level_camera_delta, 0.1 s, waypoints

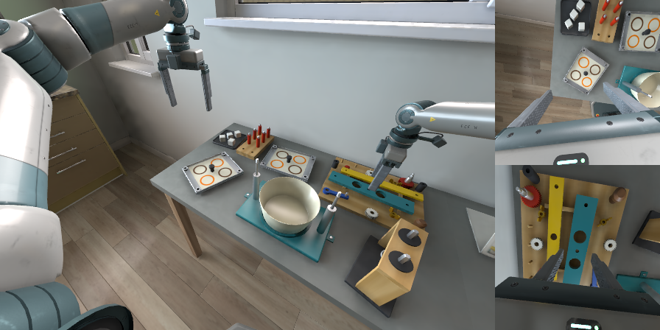R 468 485 466, 1 100 -1, -56 0 -83, 70. L -200 260 620, 0 100 0, 96 0 -28, 128. Base. Head 16 41. Camera 572, 0 66 75, 100 0 0

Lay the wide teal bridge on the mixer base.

R502517501501503500500 L499500500 B500500500 E499500
